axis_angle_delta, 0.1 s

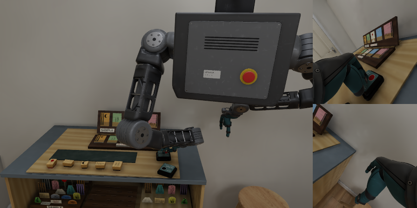R 394 -60 122, -1 0 -100, 94 34 -1, 53, tips 15 0 124, 15 93 125, 6 44 74, -10 40 66. L 215 242 39, 17 31 -94, -18 -92 -34, 0, tips 21 -44 81, 17 -49 125, 6 -44 75, -10 -40 66. Base. Camera -770 50 652, 92 22 -33, 24 -97 2

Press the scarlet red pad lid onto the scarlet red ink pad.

right position: 0.0 -0.1 0.1; gripper: 5.3; thumb: 0.0 0.0 0.0; index: 0.0 0.0 0.0; middle: 0.0 0.1 0.0; ring: 0.0 0.0 0.0
left position: -0.1 0.1 -1.5; rotation: -0.66 0.67 -0.33 1.0; thumb: 0.0 0.0 0.0; index: 0.0 0.0 0.0; middle: 0.0 0.0 0.0; ring: 0.0 0.0 0.0
base: 0.0 0.0 0.0
